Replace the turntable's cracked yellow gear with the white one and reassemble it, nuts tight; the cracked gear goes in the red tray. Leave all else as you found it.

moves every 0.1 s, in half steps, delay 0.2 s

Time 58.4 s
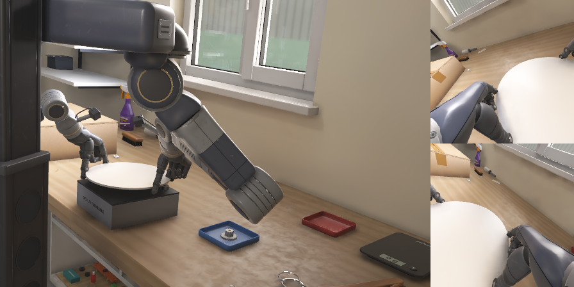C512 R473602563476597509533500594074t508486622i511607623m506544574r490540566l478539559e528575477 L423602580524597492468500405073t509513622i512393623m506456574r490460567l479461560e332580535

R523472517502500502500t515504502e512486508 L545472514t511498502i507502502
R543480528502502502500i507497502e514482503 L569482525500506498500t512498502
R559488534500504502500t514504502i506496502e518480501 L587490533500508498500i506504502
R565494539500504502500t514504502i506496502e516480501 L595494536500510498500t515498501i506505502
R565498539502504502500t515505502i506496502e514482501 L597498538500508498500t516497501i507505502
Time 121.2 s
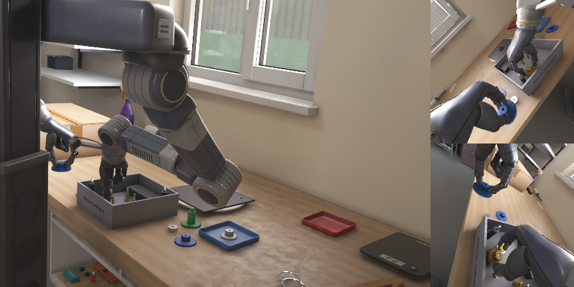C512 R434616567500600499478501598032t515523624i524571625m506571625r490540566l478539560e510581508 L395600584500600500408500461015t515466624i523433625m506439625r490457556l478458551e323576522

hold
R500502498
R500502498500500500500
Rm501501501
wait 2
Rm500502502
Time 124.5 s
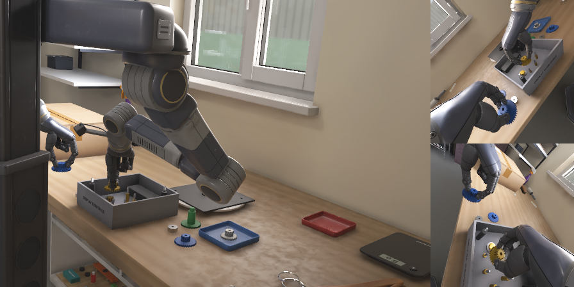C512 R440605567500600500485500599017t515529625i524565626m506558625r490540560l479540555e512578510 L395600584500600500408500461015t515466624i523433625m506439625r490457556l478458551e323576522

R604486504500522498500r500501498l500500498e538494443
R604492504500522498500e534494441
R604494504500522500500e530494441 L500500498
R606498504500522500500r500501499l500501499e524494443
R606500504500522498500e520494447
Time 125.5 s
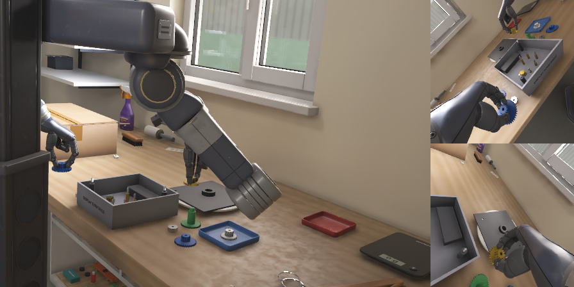C512 R496598569500600500527500596017t515529625i524565625m506558625r490542556l478541551e528575481 L396601584500600500408500461015t515466624i523433625m506439625r490457556l478458551e323576522

R604508504500524500500e507492480
R602510504500524500500e509492486
R604510504502522498500e508492490
R602512504502522498500e508490494
R602512502500522500500
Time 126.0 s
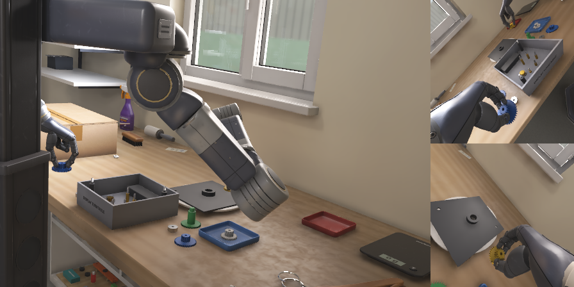C512 R525601571500600499548501588017t515529625i524565625m506558625r490542556l478541551e530572474 L396601584500600500408500461015t515466624i523433625m506439625r490457556l478458551e323576522

R602512502500522500500
R602514504500522498500
R602514504500522498500e515482517
R602514504502522498500e517480521
R602514504502522498500e515480527
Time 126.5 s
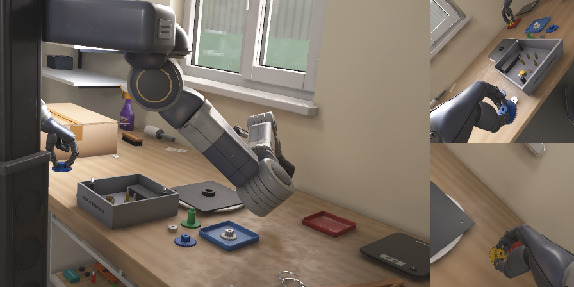C512 R554605572500600499565501576017t515529625i524565625m506558625r490542556l478541551e532569475 L396601584499600500408500461015t515466624i523433625m506439625r490457556l478458551e323576522

R600516504500522500500e513478533
R602516504500522498500e512476541
R598516504500522498500e512476545
R582516503502518498500e510476542
R564514503502514498500e506480538
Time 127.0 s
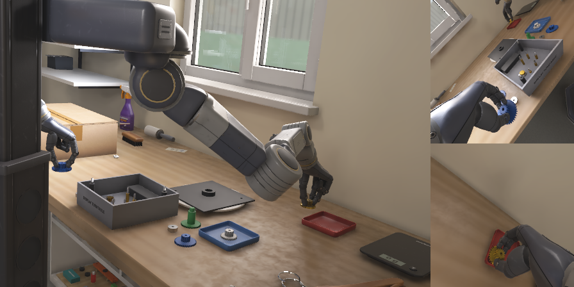C512 R583610574500600499579501561017t515529625i524565625m506558625r490542556l478541551e537563483 L396600584499600500408499461015t515466624i523433625m506439625r490457556l478458551e323576522

R534508501500508498500
R508506498
R498502500
hold
hold
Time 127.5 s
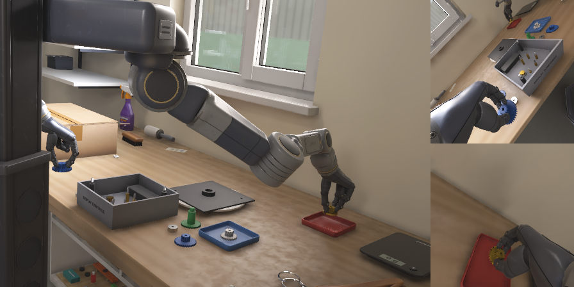C512 R597613574500600499585500552017t515529625i524565625m506558625r490542556l478541551e538559491 L396601584499600500408499461015t515466624i523433625m506439625r490457556l478458551e323576522

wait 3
R496496498
hold
R498498498
hold
hold
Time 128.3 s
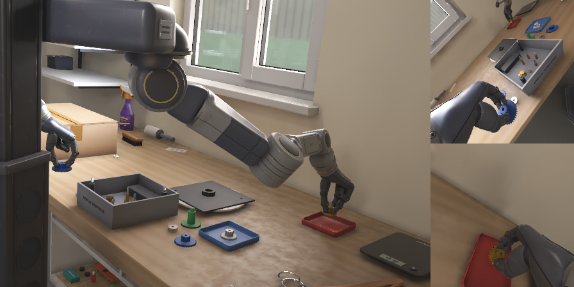C512 R597613574500600499586500552017t515529625i524565625m506558625r490542556l478541551e538559490 L396601584499600500408499461015t515466624i523433625m506439625r490457556l478458551e323576522

Re506488500
Re514474497
Re518468497
Re516470499
Re512474498
hold
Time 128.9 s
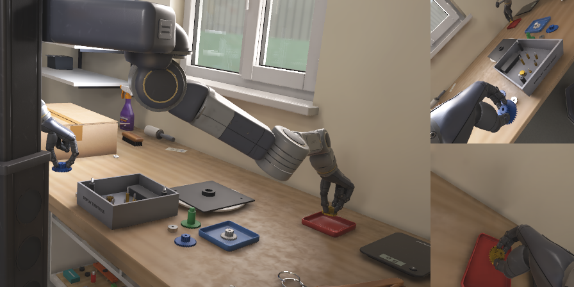C512 R597614574501600499586500552017t515529625i524565625m506558625r490542556l478541551e541555489 L396601584499600500408499461015t515466624i523433625m506439625r490457556l478458551e323576522

hold
hold
R498518498
R498536498
R498538500
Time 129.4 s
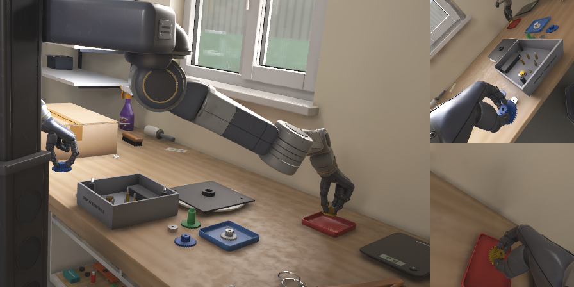C512 R597614574501600499586500552017t515529625i524565625m506558625r490542556l478541551e542552489 L396600584499600500408499461015t515466624i523433625m506439625r490457556l478458551e323576522

R498530500r499501499
R498514498t501509497i499497499m500500499r499500501l500500501
R498502498t500500499i500502499m500508500r500499504l500499503
Rt500493500i500506500m500513501r500499506l500499505
Rt500491501i500506500m500512501r500499505l500499504
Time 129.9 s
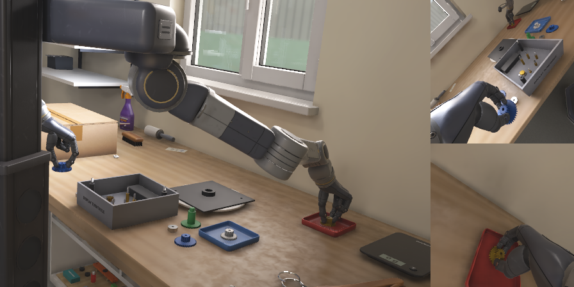C512 R597622575500600499585500552018t515530624i524566626m506559625r490542557l478541552e540555491 L396601584499600500408499461015t515466624i523433625m506439625r490457556l478458551e323576522

Rr500500502
Rt500497500m500502500r500500502l500500502
Rr500500502
R498496498l501500502
R494478496r500500502e506488492
R484462491e511484478
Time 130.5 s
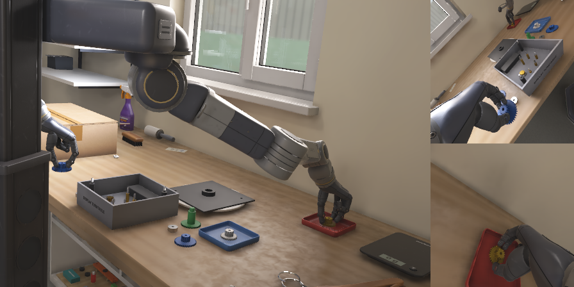C512 R597622575500600499585500552035t515522625i524572625m506572625r490541563l478540557e540555491 L396601584499600500408499461015t515466624i523433625m506439625r490457556l478458551e323576522

R455464478r500499501l500499501
R425476463r500499501
R412484456
R408488456500500502500e490520438
R408492456l501500500e488518443
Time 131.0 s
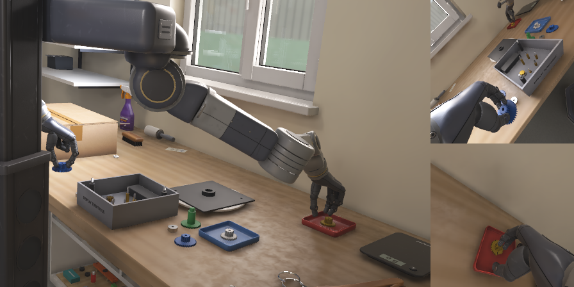C512 R588615570501600500586500552035t515522624i524572625m506572625r490540566l478539559e542555481 L396601584499600500408499461015t515466624i523433625m506439625r490457556l478458551e323576522

R408494456e484520449
R408494456e480522453
R408496454e478522457
R408496454e478520461
R408496456500500502500e477520465
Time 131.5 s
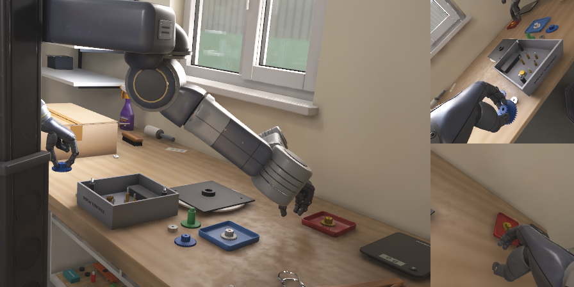C512 R563613558500600500586500552035t515522624i524572625m506572625r490540566l479539559e537561465 L396600584499600500408499461015t515466624i523433625m506439625r490457556l478458551e323576522

R408498456e477520469
R408498456e475520473
R408498456e477518477
R412498456e479516481
R427500465e482512487
